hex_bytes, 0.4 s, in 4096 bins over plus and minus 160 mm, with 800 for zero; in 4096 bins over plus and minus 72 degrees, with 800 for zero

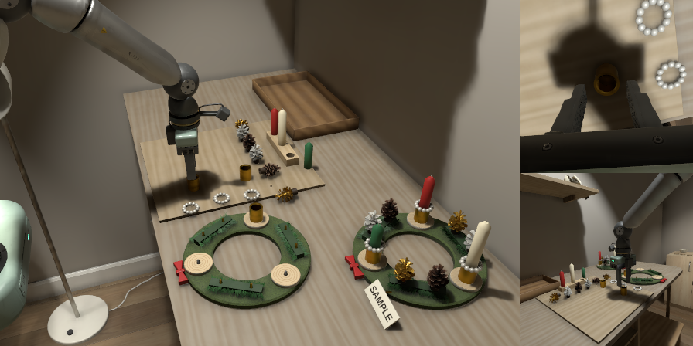R -172 618 906, 0 100 0, 13 0 -99, 43. Camera 1572, -1 57 82, 100 1 0

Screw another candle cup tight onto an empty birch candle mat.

80480C8608008008009CC
